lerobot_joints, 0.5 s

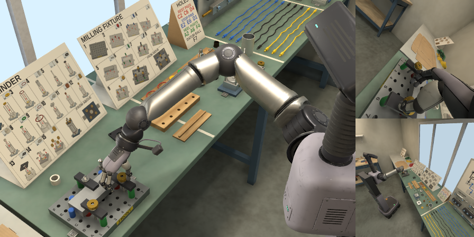R joints 119 41 45 92 -58 -30 -15, 569 -111 934, 0 0 -100, 71 71 0, 46, tips 15 5 105, 20 64 105, 5 64 105, -8 34 55. Torso joints 752. Base. Camera 335 636 1819, 6 -76 -65, -100 -8 -1
{"j1.pos": 119.2, "j2.pos": 41.4, "j3.pos": 45.1, "j4.pos": 91.6, "j5.pos": -57.7, "j6.pos": -30.2, "j7.pos": -14.9, "grip.pos": 57, "thumb_x.pos": 15.2, "thumb_y.pos": 5.2, "thumb_z.pos": 104.8, "index_x.pos": 20.1, "index_y.pos": 63.8, "index_z.pos": 105.3, "middle_x.pos": 5.0, "middle_y.pos": 64.1, "middle_z.pos": 105.0, "ring_x.pos": -8.3, "ring_y.pos": 33.6, "ring_z.pos": 55.4, "t1.pos": 752.2, "forward.pos": 0.0, "left.pos": 0.0, "turn_left.pos": 0.0}

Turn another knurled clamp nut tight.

{"j1.pos": 114.6, "j2.pos": 40.4, "j3.pos": 49.2, "j4.pos": 83.9, "j5.pos": -54.2, "j6.pos": -33.5, "j7.pos": -21.3, "grip.pos": 40, "thumb_x.pos": 13.5, "thumb_y.pos": 19.4, "thumb_z.pos": 103.8, "index_x.pos": 20.1, "index_y.pos": 64.1, "index_z.pos": 105.3, "middle_x.pos": 5.0, "middle_y.pos": 64.1, "middle_z.pos": 105.5, "ring_x.pos": -8.3, "ring_y.pos": 33.6, "ring_z.pos": 55.5, "t1.pos": 752.3, "forward.pos": -0.1, "left.pos": 0.1, "turn_left.pos": 0.0}
